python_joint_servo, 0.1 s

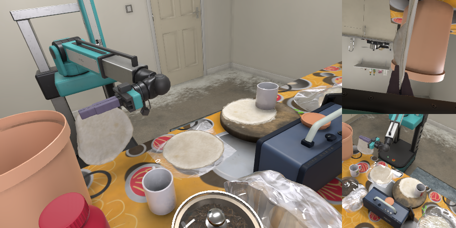R joints -19 83 183 -87 -104 -82, 731 -35 981, 8 -100 -2, 100 8 0, 2. Torso joints 552. Camera 1330 -21 1246, -79 35 -50, 47 87 -12
arm.servo_j([-0.338, 1.451, 0.183, -1.517, -1.820, -1.439])
arm.gripper.move(0.002)
torso.move(0.552)

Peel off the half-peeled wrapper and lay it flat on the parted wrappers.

arm.servo_j([-0.339, 1.452, 0.182, -1.520, -1.819, -1.442])
arm.gripper.move(0.001)
